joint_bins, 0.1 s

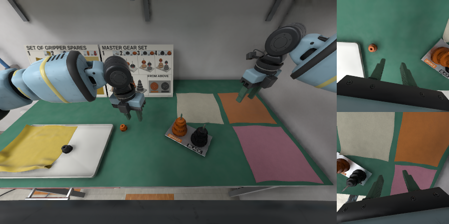R joints 118 51 -80 91 91 -101 21, 544 -318 1002, 0 0 -100, 35 -94 0, 53. L joints 120 36 -93 104 93 -88 59, 490 145 936, 0 -1 -100, -18 -98 1, 41. Torso joints 407. Base. Head 0 49. Camera 192 0 1310, 66 0 -75, 0 -100 0

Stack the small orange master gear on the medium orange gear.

128 128 128 128 128 128 128 122 127 136 125 128 126 131 120 96 128 128 128 128 128 128
